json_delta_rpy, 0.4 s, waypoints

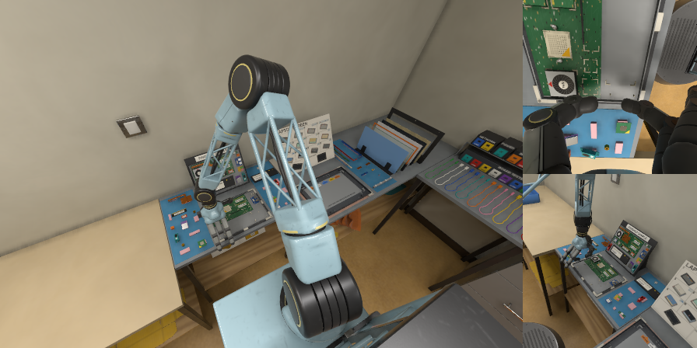R 556 145 44, -1 0 -100, -100 -4 1, 36, tips 0 -31 158, 30 125 156, 0 28 160, -30 125 157. Base. Camera 12 168 934, 62 -30 -72, -44 -90 0

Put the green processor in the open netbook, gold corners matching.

{"arm": {"position": {"x": -40.4, "y": 85.4, "z": -5.5}, "rotation": {"roll": 0.0, "pitch": -0.3, "yaw": -0.1}, "grip": 0.23, "thumb": {"thumb_x": 0.0, "thumb_y": -0.3, "thumb_z": 0.1}, "index": {"index_x": 0.0, "index_y": 0.7, "index_z": -0.3}, "middle": {"middle_x": 0.0, "middle_y": -0.2, "middle_z": 0.0}, "ring": {"ring_x": 0.0, "ring_y": -0.1, "ring_z": 0.1}}}
